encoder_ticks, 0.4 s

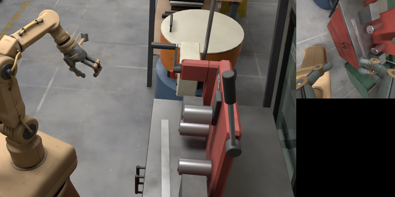R joints 2 -8 98 -53 93 58, 313 -100 1167, 21 -42 -88, 4 -90 43, 47, tips 0 -32 113, 10 30 110, -10 30 110. Torso joints 464. Camera -422 -660 1891, 67 31 -67, 45 -89 3
2070,1952,3160,1450,3106,2705,47,0,-32,113,10,30,110,-10,30,110,464

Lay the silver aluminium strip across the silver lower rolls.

2315,2160,3055,1620,2984,2462,36,0,-25,110,10,22,107,-10,22,107,464
